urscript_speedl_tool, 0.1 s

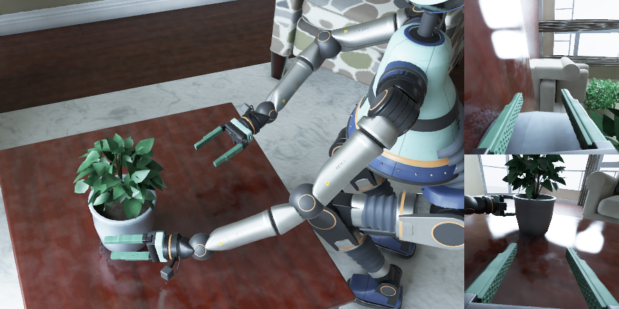R 4 1234 1319, -76 22 -62, -63 3 78, 80. L -227 1261 983, -99 15 5, -15 -98 -9, 62. Camera 1753, 4 68 73, 100 -6 0

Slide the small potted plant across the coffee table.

speedl(in_tool([-0.006, 0.001, 0.003, -0.06, 0.06, 0.00]), a=5) # right
rq_move(0) # right
speedl(in_tool([-0.010, 0.009, 0.016, 0.02, 0.08, 0.08]), a=5) # left
rq_move(57) # left
